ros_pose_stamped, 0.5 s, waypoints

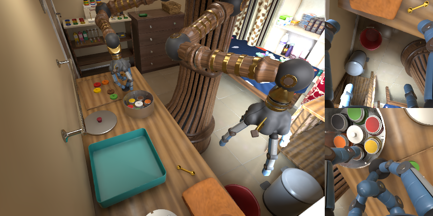R 564 -125 138, -1 19 -98, 2 -98 -19, 19, tips 0 -64 179, 15 0 179, 0 -26 113, -15 0 178. L 557 674 283, 0 0 -100, 70 -71 0, 195, tips 0 110 179, 110 0 179, 0 -110 179, -110 0 179. Base. Camera 1065 709 798, -53 -52 -67, -71 71 1
right_pose: {position: {x: 0.5643, y: -0.1247, z: 0.1384}, orientation: {x: -0.995, y: -0.011, z: 0.004, w: 0.097}}
right_gripper: {position: 0.0190}
right_thumb: {thumb_x: 0.0000, thumb_y: -0.0644, thumb_z: 0.1792}
right_index: {index_x: 0.0146, index_y: 0.0000, index_z: 0.1790}
right_middle: {middle_x: 0.0000, middle_y: -0.0258, middle_z: 0.1131}
right_ring: {ring_x: -0.0149, ring_y: 0.0001, ring_z: 0.1784}
left_pose: {position: {x: 0.5569, y: 0.6744, z: 0.2831}, orientation: {x: -0.925, y: -0.380, z: 0.002, w: 0.002}}
left_gripper: {position: 0.1954}
left_thumb: {thumb_x: 0.0000, thumb_y: 0.1097, thumb_z: 0.1789}
left_index: {index_x: 0.1098, index_y: 0.0000, index_z: 0.1788}
left_middle: {middle_x: 0.0000, middle_y: -0.1098, middle_z: 0.1788}
left_ring: {ring_x: -0.1098, ring_y: 0.0000, ring_z: 0.1788}
base: {forward: 0.0000, left: 0.0000, turn_left: 0.000}

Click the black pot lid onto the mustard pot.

right_pose: {position: {x: 0.5486, y: -0.0020, z: 0.1444}, orientation: {x: -0.992, y: -0.073, z: 0.006, w: 0.101}}
right_gripper: {position: 0.0191}
right_thumb: {thumb_x: 0.0000, thumb_y: -0.0645, thumb_z: 0.1792}
right_index: {index_x: 0.0101, index_y: 0.0000, index_z: 0.1769}
right_middle: {middle_x: 0.0000, middle_y: -0.0257, middle_z: 0.1131}
right_ring: {ring_x: -0.0110, ring_y: 0.0000, ring_z: 0.1768}
left_pose: {position: {x: 0.5568, y: 0.6749, z: 0.2827}, orientation: {x: -0.925, y: -0.380, z: 0.002, w: 0.001}}
